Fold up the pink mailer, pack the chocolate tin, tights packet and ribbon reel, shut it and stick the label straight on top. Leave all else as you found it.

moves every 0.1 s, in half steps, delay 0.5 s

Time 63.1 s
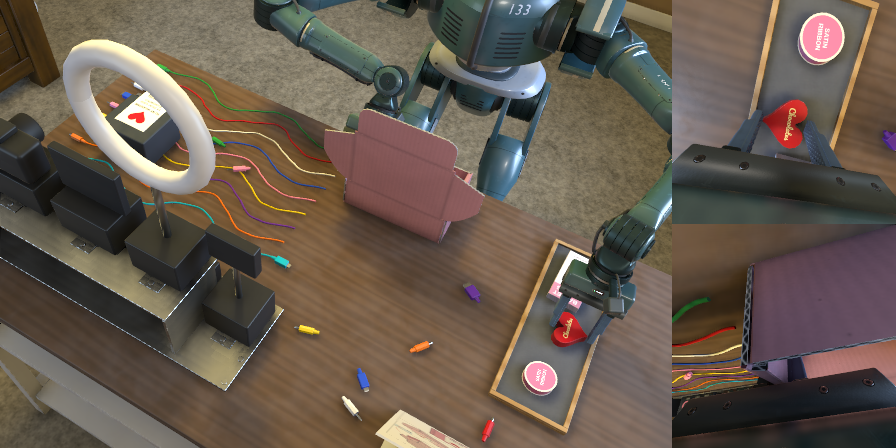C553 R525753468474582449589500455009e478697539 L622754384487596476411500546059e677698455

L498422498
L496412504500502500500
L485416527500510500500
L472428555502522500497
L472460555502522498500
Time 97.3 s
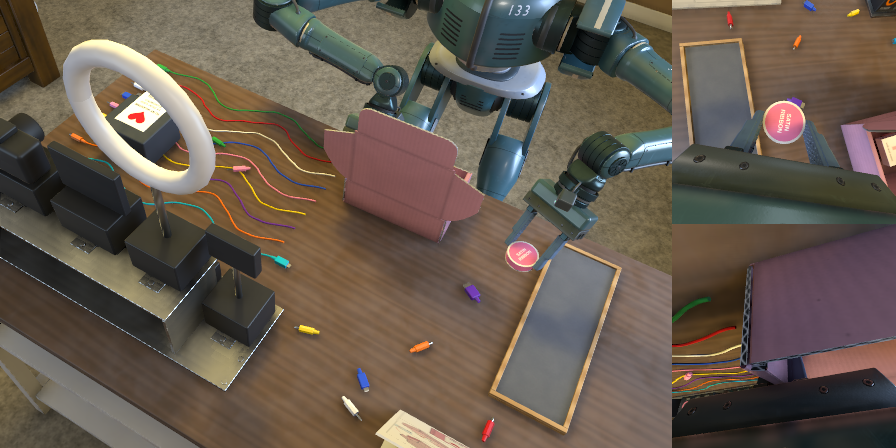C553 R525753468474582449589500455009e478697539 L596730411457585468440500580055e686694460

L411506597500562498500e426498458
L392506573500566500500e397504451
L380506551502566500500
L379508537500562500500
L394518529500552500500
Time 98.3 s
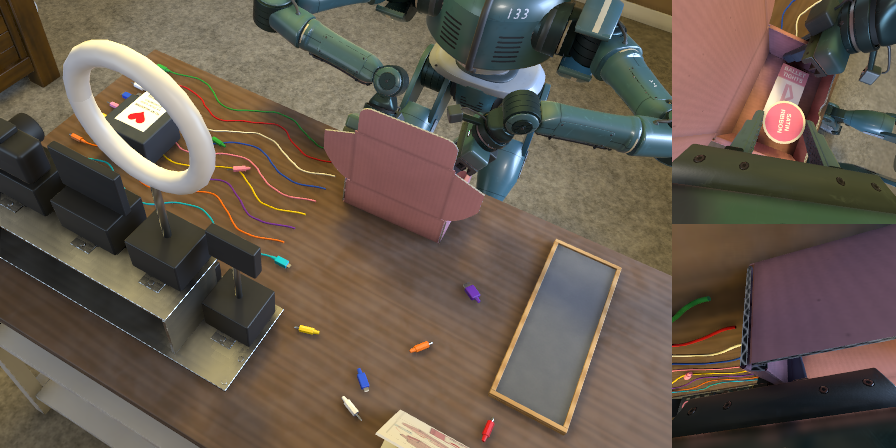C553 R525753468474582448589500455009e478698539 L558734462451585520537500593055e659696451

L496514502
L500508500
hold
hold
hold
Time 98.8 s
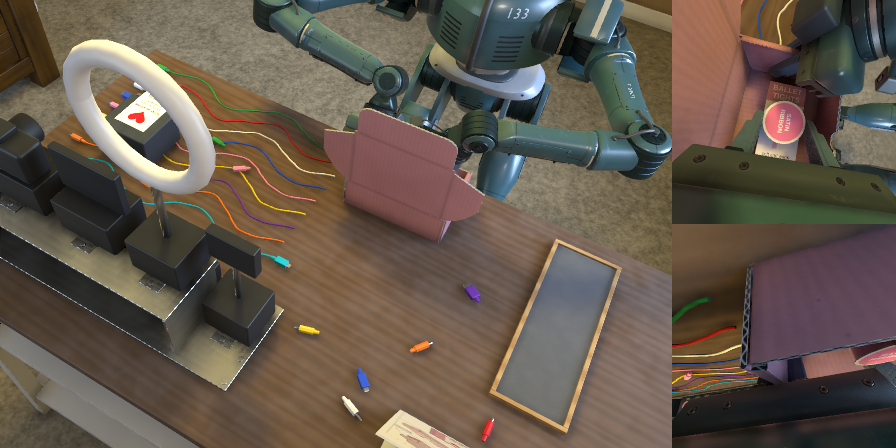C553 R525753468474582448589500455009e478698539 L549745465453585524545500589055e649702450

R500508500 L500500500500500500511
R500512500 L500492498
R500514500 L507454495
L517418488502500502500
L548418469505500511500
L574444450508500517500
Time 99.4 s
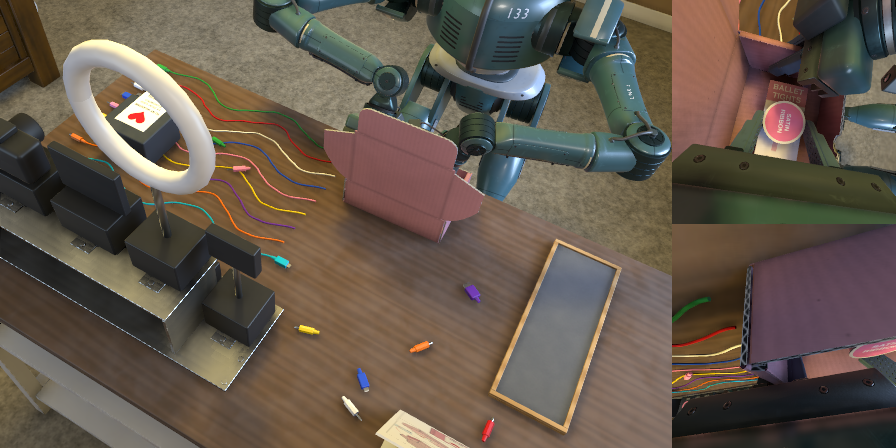C553 R525753468474582448589500455009e478698539 L549747465453585524545500589055e649703450

L591464437510500519500
L591468437510500519500
L591470437510500517500
L590470433510500517500
L581472424510502517500
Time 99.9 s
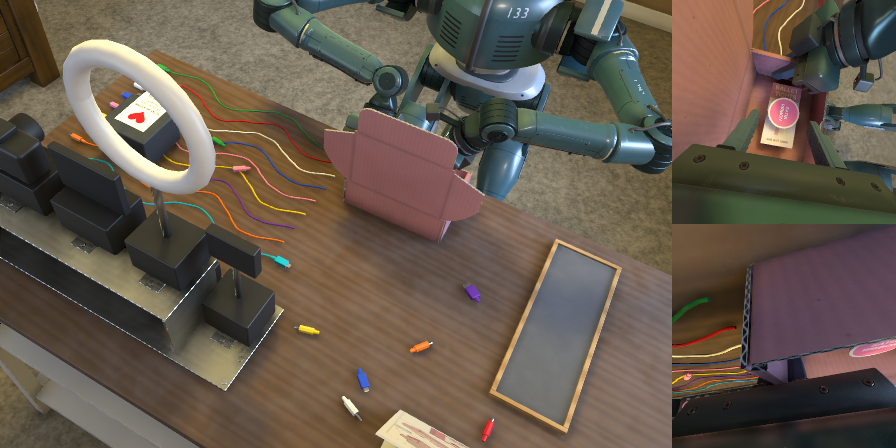C553 R525753468474582448589500455009e478698539 L558731459447581526545500589066e660699451

L562476412510502517500e523502511
L521486400
L484496392502500504500
L457506397
L447512410
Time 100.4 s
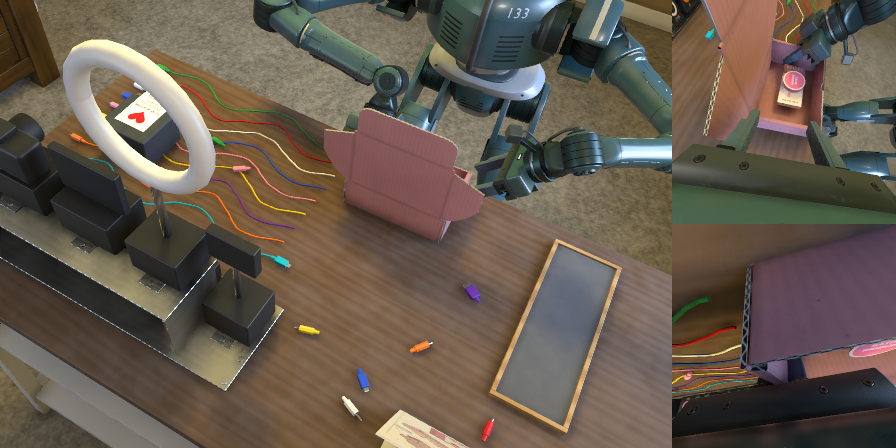C553 R525753468474582448589500455009e478698539 L581723442435568533545500589066e681704457

L439518447498498498500
L441522486
L468518519
L500508538
L514502542
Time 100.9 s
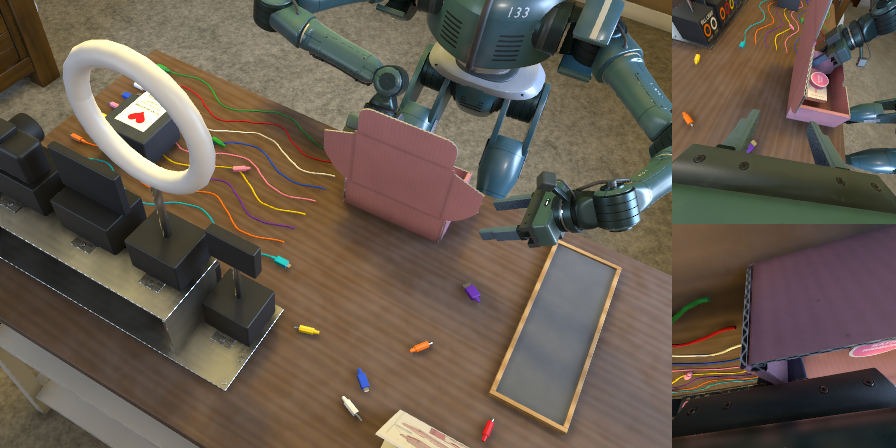C553 R525753468474582448589500455009e478698539 L579723416431563536546499589066e665703452

L512500536
L506502533
L503502532
L496500536
L490496537
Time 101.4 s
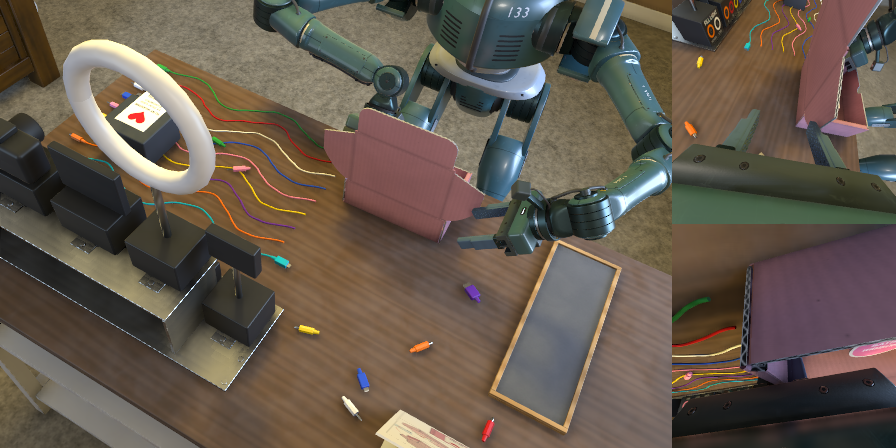C553 R525753468474582448589500455009e478698539 L573725419432564534545500589066e662704451

L484488538
L476480540
L470474537e494486497
L464472532e485482494
L461472522
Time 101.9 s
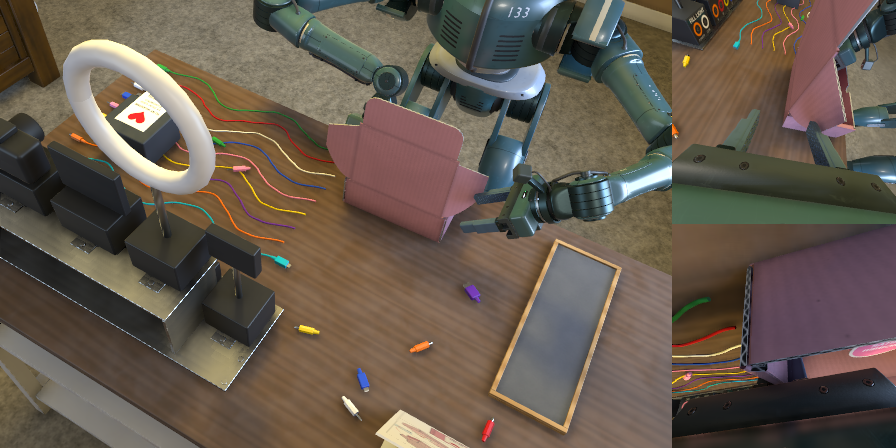C553 R525753468474582448589500455009e478698539 L574725429432565534545500589066e670705453

L460472514
L463480508
L465486506
L476494501
hold
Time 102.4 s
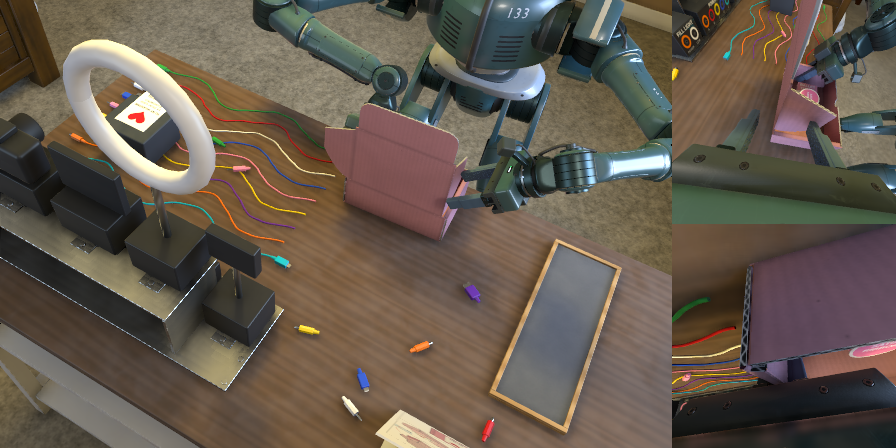C553 R525753468475582448590499456009e478698540 L567720437432565534545500589066e669703453

hold
hold
hold
hold
L498502498
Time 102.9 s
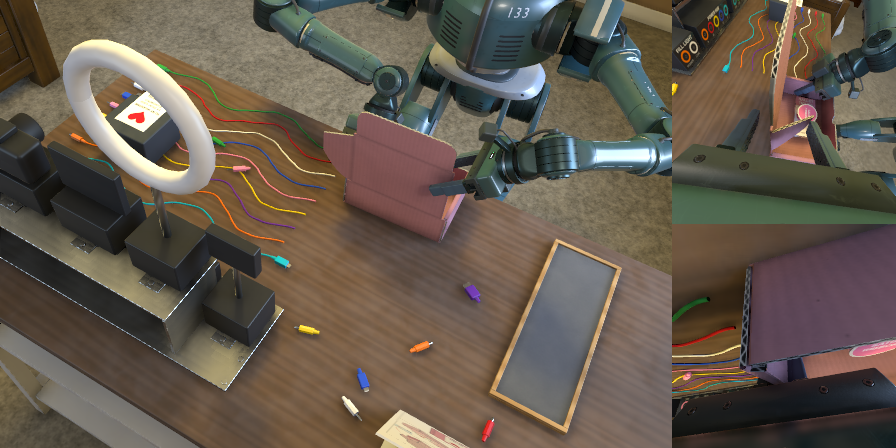C553 R525753468474582448590500455009e478698539 L559715439432564535545500589066e662700451

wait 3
L498502498500500500460
L498502498500500500460
L498502498500500500460
L498502498500500500460
L498502498500500500460
L500502500500500500461
hold
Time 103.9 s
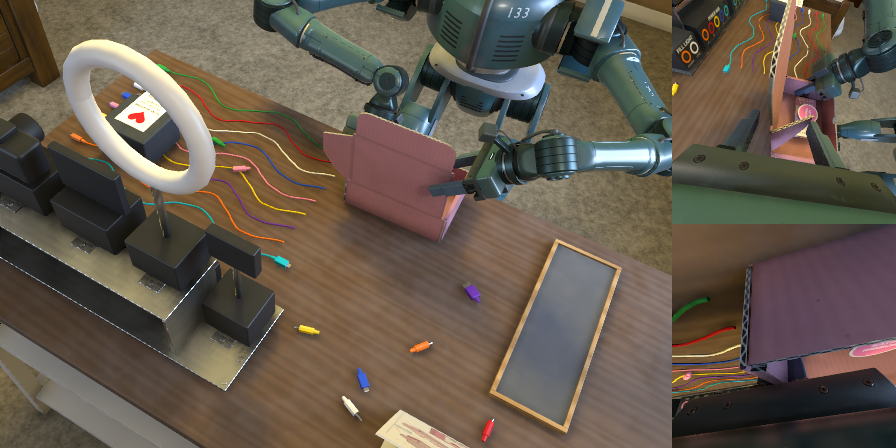C553 R525753468474582448589500455009e478698539 L559716439432564535545500589057e662700451

hold
hold
hold
hold
hold
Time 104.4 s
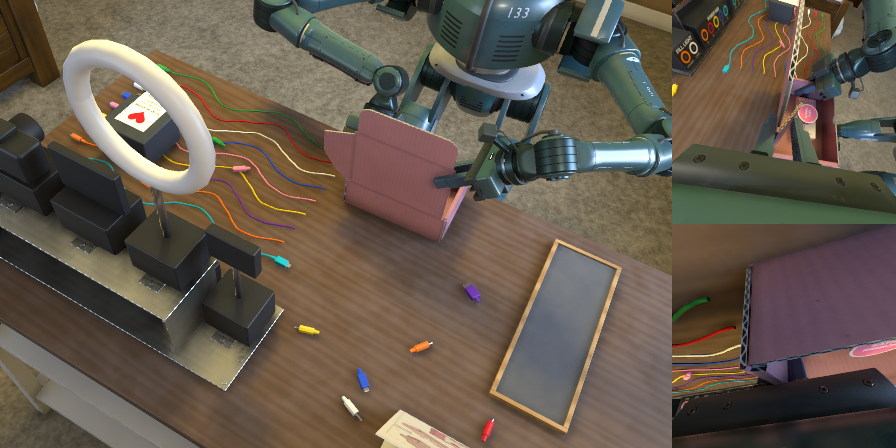C553 R525753468474582448589500455009e478698539 L559716439432564535546500589012e662700451

R500508500500500500507
R500496502504500498500
R503458508528502487500e502492496 Le504500500
R504416517549502473500e507474493
R499402524549502459500
R485412529534504449500
R458438532509512439500
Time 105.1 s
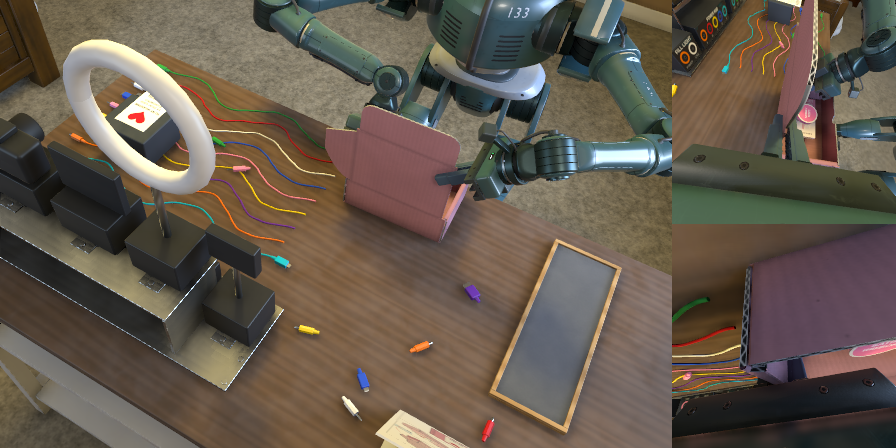C553 R525753468474582448590500455014e478697539 L559716439432564535546500589006e662700451

R436458531485520432500
R425468528476524429500
R426468518473524431500
R427468484480518447500
R431474450489512471500
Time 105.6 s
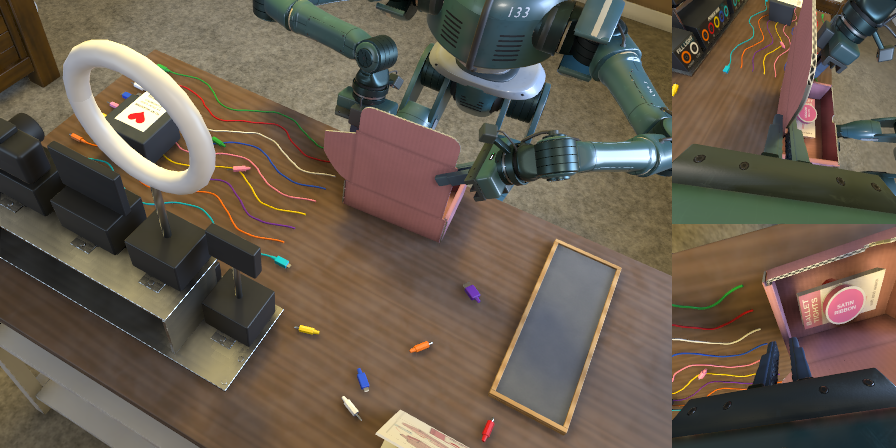C553 R525735473498597477588491453016e477693542 L560716439432564535545500589006e662700451

R446478420495504487500
R468484410
R504492426
R535498454
R543500497e500492496
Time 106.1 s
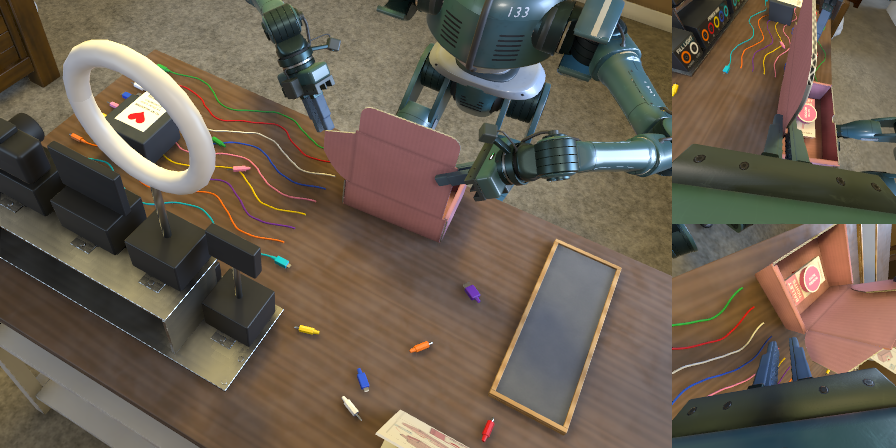C553 R507725477545579457557438446016e468701572 L559716439431564535545500589006e662700451

R537500530
R526500541
R525500533
R529500527 L498502498
R535498526
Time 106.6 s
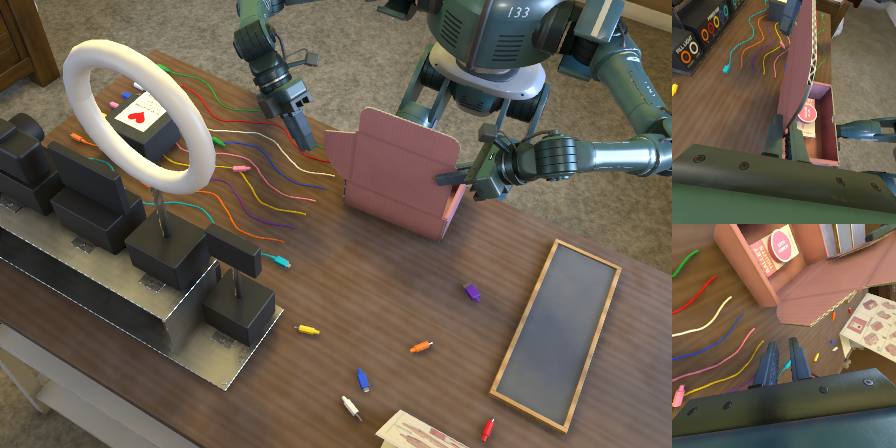C553 R502721459549575455552434446016e471702556 L559716439432564535545500589006e662700451

R542494521
R547492513
R552488502
R553488494
R540490486
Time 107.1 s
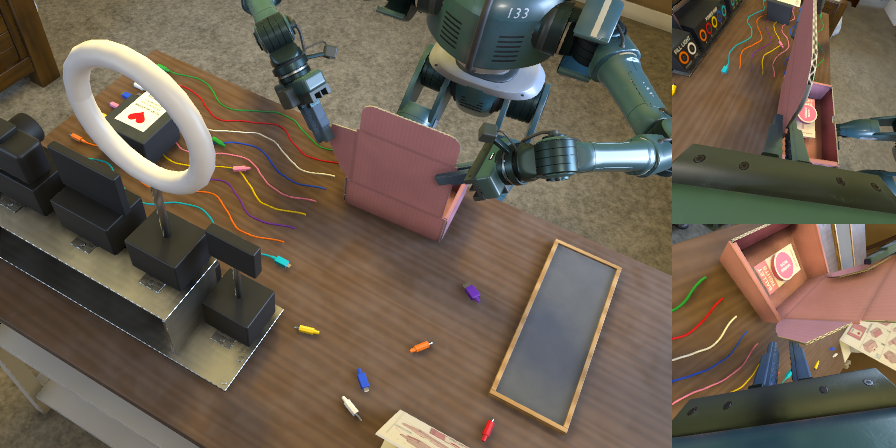C553 R511721467548575455553434446016e469701563 L560716439432564536547500588006e661700451

R526494487 L500504500496498500500
R514500498 L505504511485498506500
R511508513 L512506523472498513500
R510516523 L516512534462498520500
R511524527 L518516538455500521500
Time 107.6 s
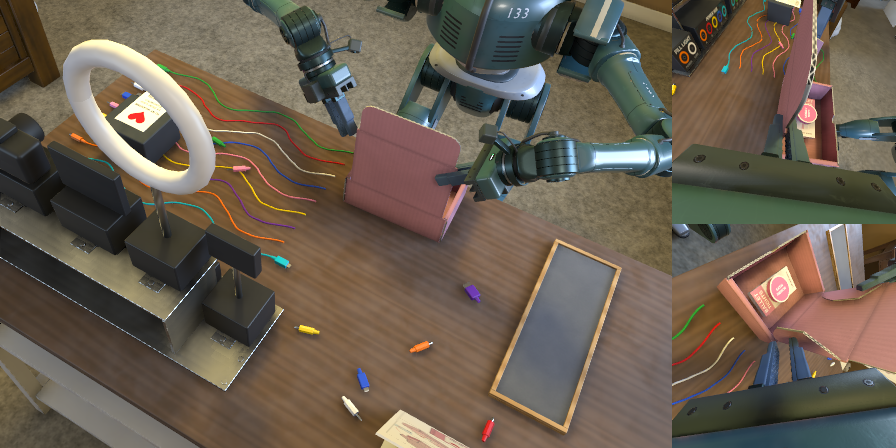C553 R523719469548576455553434446016e470700560 L560716439432564536546500589006e662700451

R513532528 L520522540451502523500
R513534526 L520528540449502525500
R512536521e495504526 L520534538449502525500
R510538517 L518538536449500525500e563516535
R508536515 L517538532453500521500
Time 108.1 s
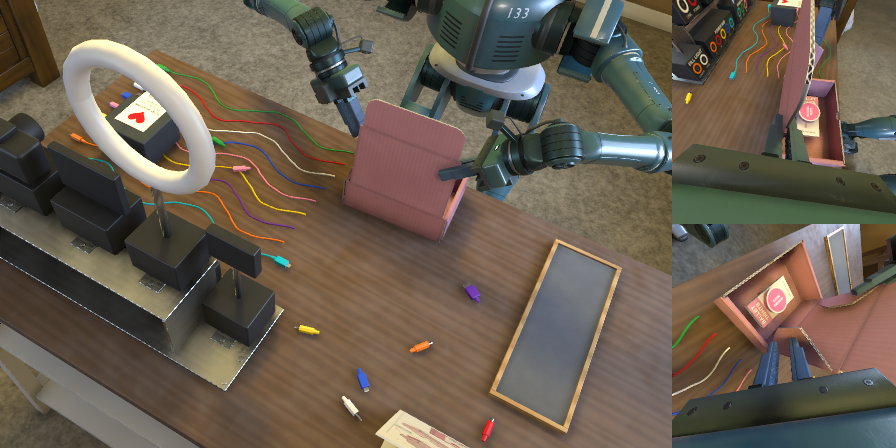C553 R526721471548575455553434446016e469701562 L562716443424562521543523587006e674702454

R507532511 L513536528460502518500
R503524506 L508528519473502511500
R502512502 L505520513483502506500
R502506502
hold
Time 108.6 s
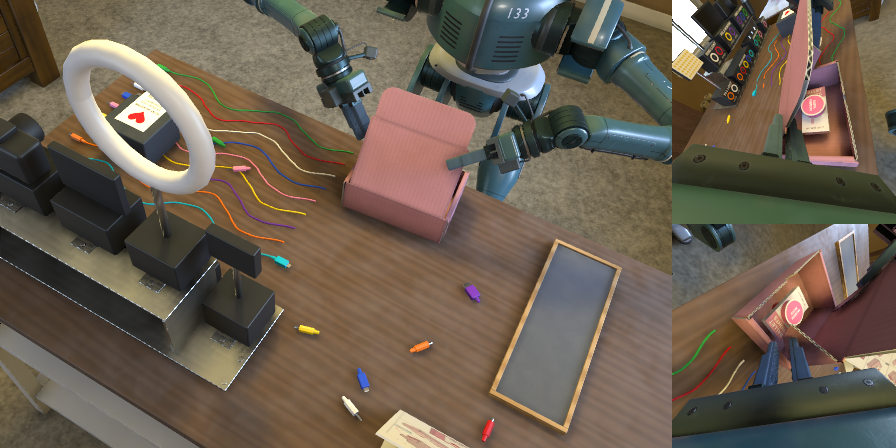C553 R529730477548575455553434446016e469702568 L567722453411546495532569566006e691707463

R500500500
hold
R498494502502500502484 L500506502500500500500
R486466517503492510500 L502508504498500502500
R478432532508482521500 L501510506496500502500
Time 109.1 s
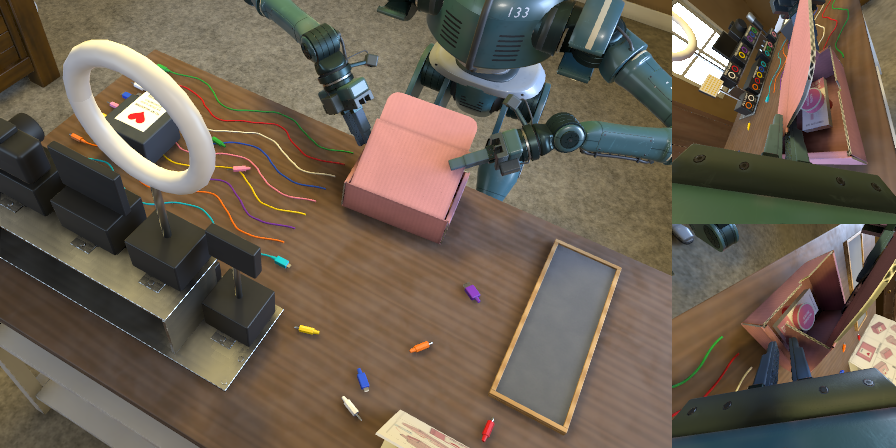C553 R530734479548575455553434446016e469704569 L568726456408537487526582551006e694710465

R504410537512468538500 L501510506494500503500
R545408527517462548500 L502510504494500503500
R584428501514470538500 L504506502
R607452475508484521500
R617476456e558456388 L502502500500500500500
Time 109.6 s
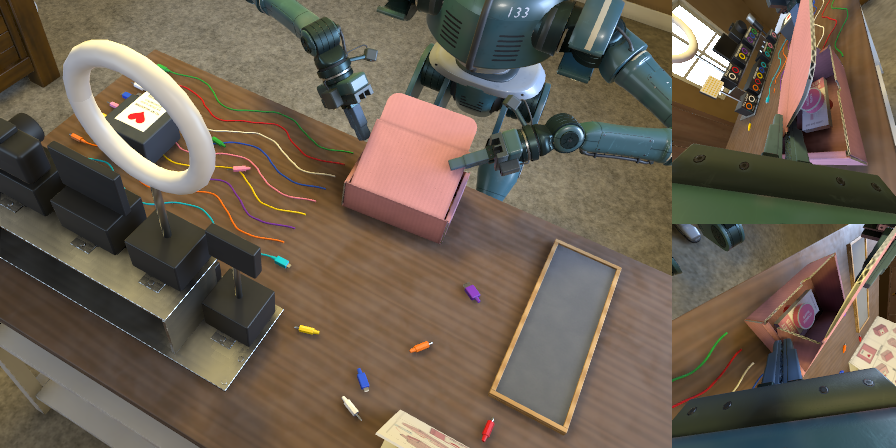C553 R528730481546578458558438447000e468702569 L568727456407535487525583549006e694710466

R622488449e568462397
R622502447e573470405
R616510452e574480415 L500502500
R579522480e546498449
R539534510
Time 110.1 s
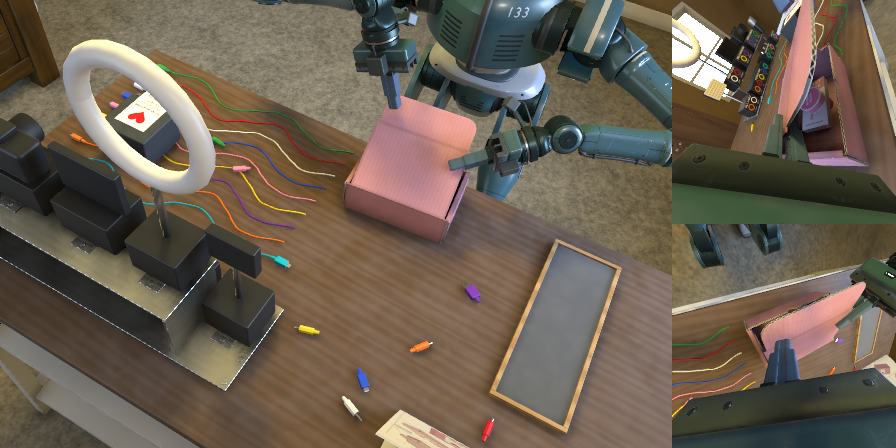C553 R545712482529592475583463459000e475688547 L569728457407533485523586546006e695712467

R517544528
R515552532
R512556523
R505556511
R495552493
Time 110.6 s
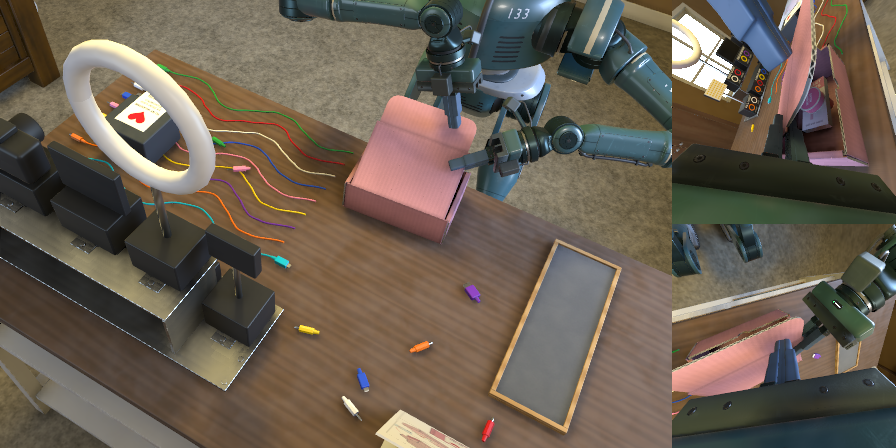C553 R571714473528593475583463458000e492681524 L569728457407533485523586546006e695713467

R490548483
R484540476
R485530474
R488520481
R491510487
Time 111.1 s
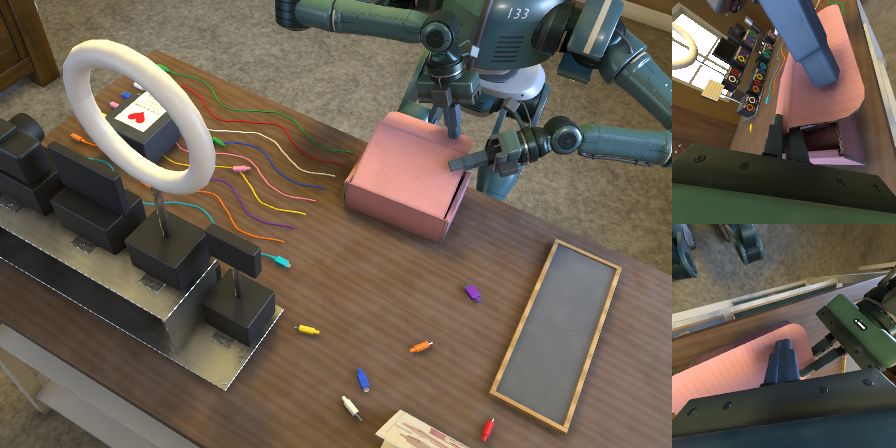C553 R573726477529592474583462459000e491686524 L569729458407534486525586545006e695713467

hold
hold
hold
R487504491500496500500 L501500506500502502500
R478508483500490500500 L501504506498502504500
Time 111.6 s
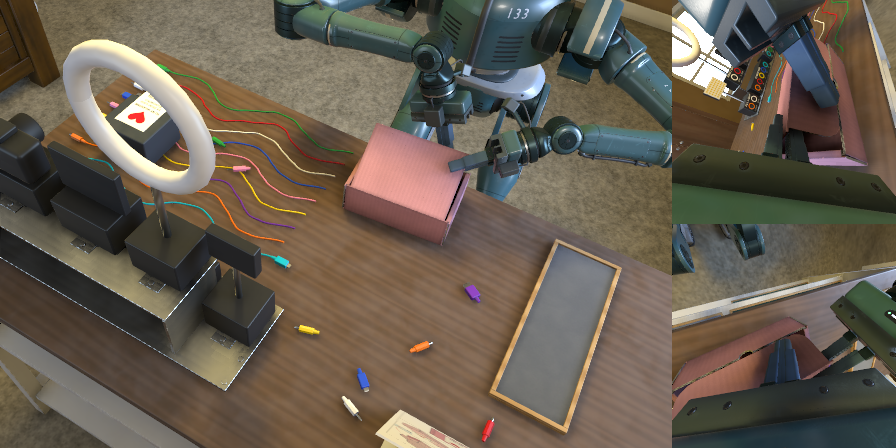C553 R571732472529592475583462459000e490691524 L569728456407534485523586546006e695713466

R480512484 L501508508493502505500
R489512491498498502500 L503510510491502505500
R494512495 L505512513489502505500
R496512498 L503514512487502507500
R496510502 L503516510487502507500
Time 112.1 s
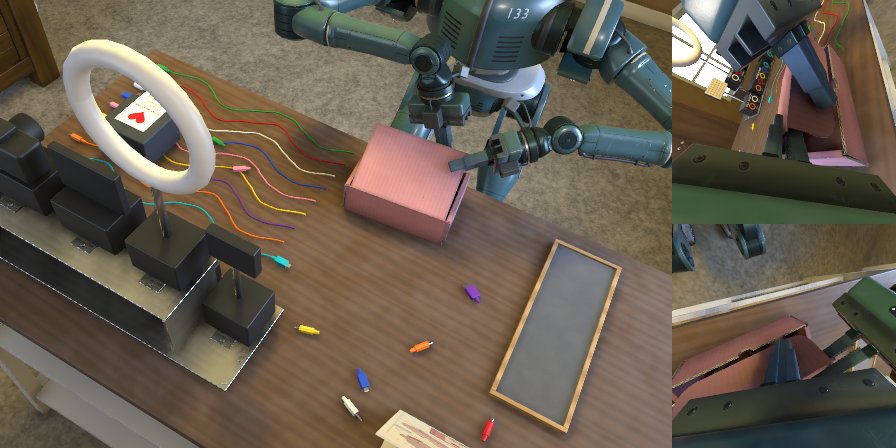C553 R569733471530592477584463462000e490692524 L569728456407532484522587545006e695713467

R500504504 L503514510489504507500
R501500506 L503514510489504507500
R502498504 L503514508489502507500
R500498502 L501510508
L501504506498502502500
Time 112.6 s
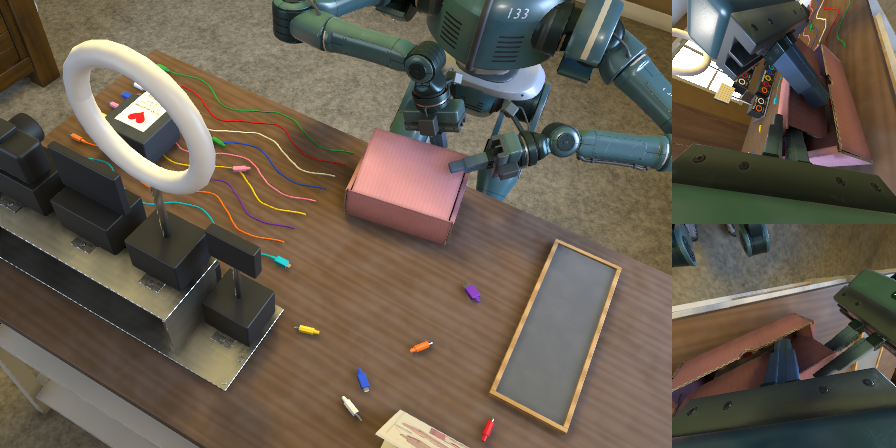C553 R568736471530593477585463463000e489694524 L569731457405525480517592535006e696719469

hold
hold
R497478510 L501504506498502502500
R494454521 Le501514508
R484434518 L501504506
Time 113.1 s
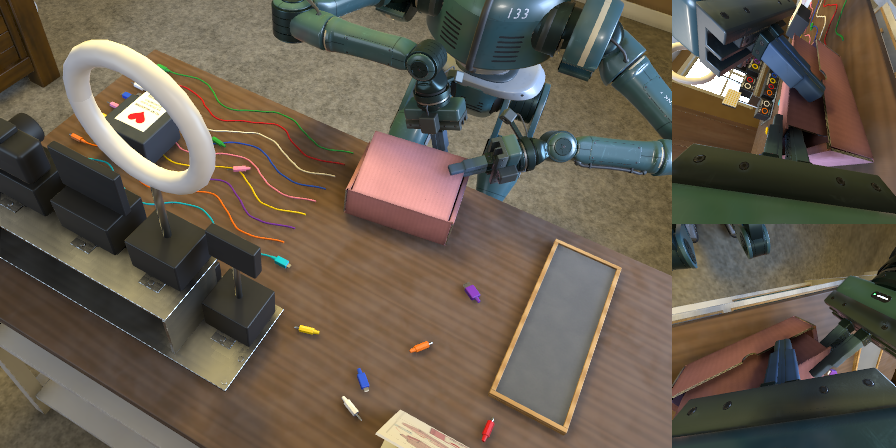C553 R569736472530593477585463463000e489694525 L570733458404520479514595528006e697723472

R471432505
R452452481e483482522
R436480463e484498520
R436510459e484510518
R450530464
R472534479
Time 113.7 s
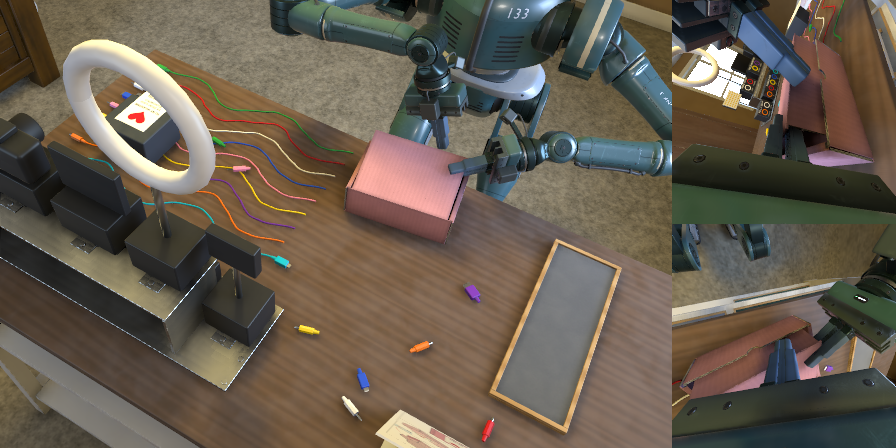C553 R567726475530592476585463463000e487689528 L570733459404519480514595526006e697725473

R489526493500500500500
R500512500
hold
hold
hold
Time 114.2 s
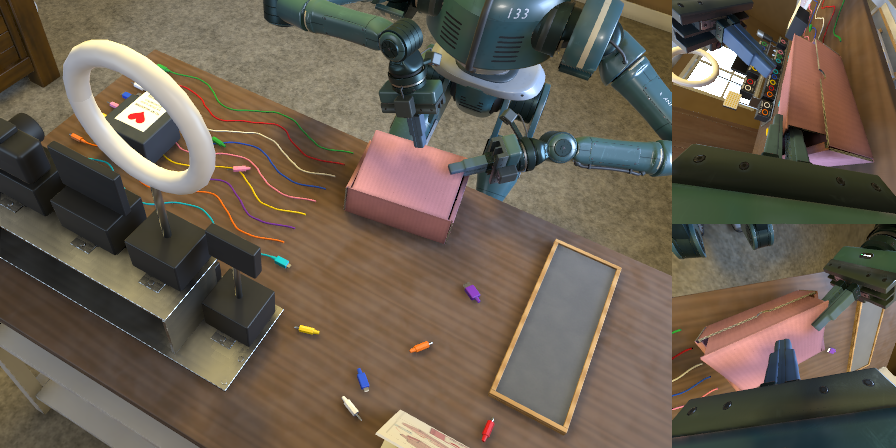C553 R554725468530592476585463463000e484690531 L570733459404519480514595526006e697725473

R500500500
hold
R500498502
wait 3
R500502500 L500502500500500500512
R500504500
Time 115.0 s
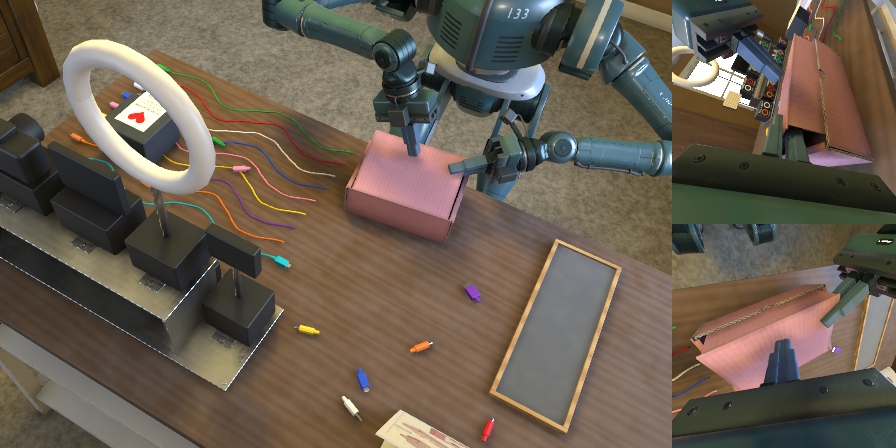C553 R553728467530592476585463463000e483692532 L570733459404519480514595526006e697725473

R500506500 L506500497
R500506500 L515498492500500502500
L526498485
L534500480
L545498477502500498500
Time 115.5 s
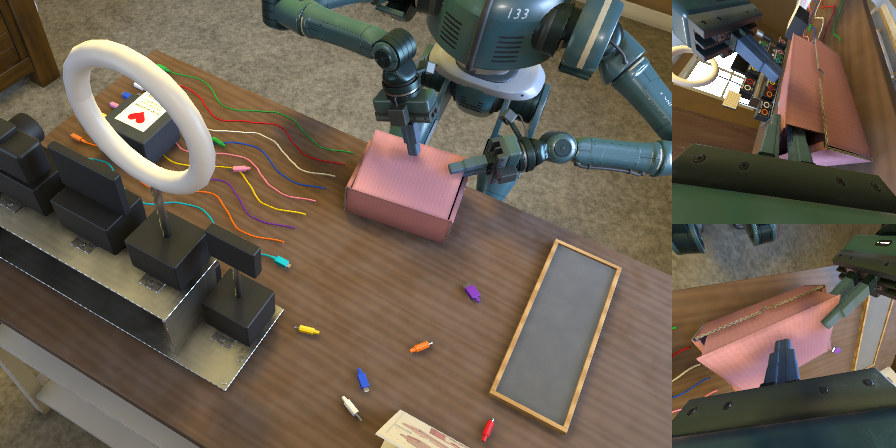C553 R553728467530592476585463463000e483692532 L570734459404519480514595526018e698725473

L549498475
L539496478502500498500
L524498484504500498500
L515498490
L515500492502500498500
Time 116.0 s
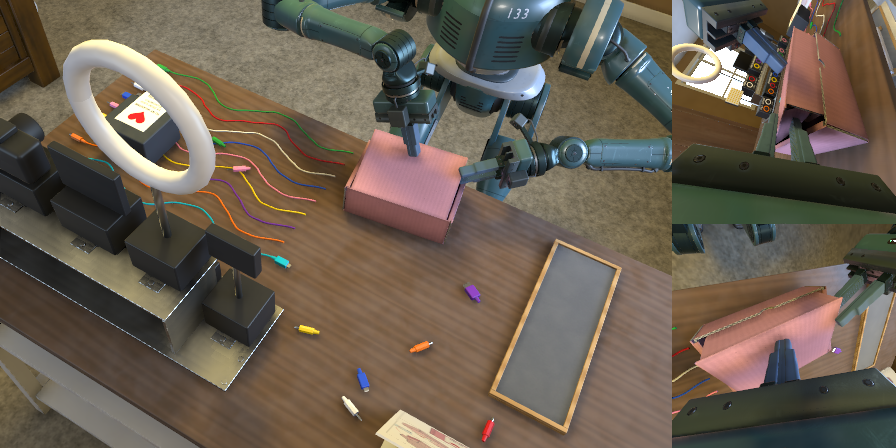C553 R553728467530592476585463463000e483692532 L577734456404519480514595527018e704718476

L515498492
L515498492502500498500
L515498490
R500508500 L513498491502498498500
R500516500 L507500495
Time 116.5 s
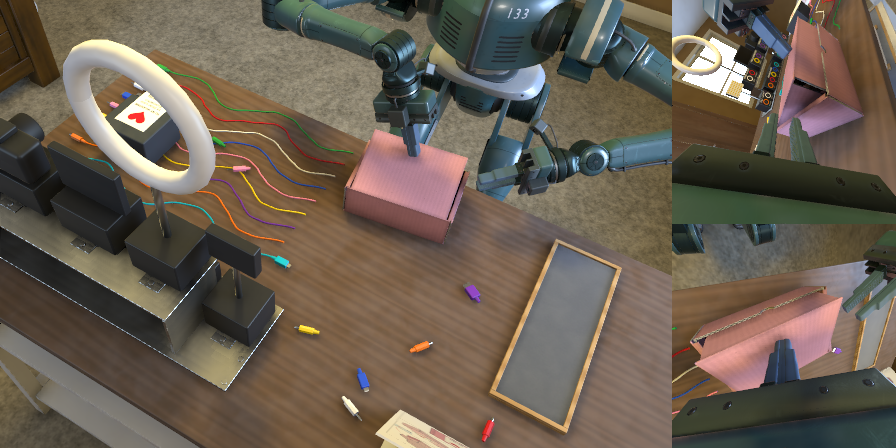C553 R553729467530592476585463463000e483692532 L584733452404521481515594529018e709708479

R500526502
R500536502
R502538502 L500500500
R502538502
R500528502
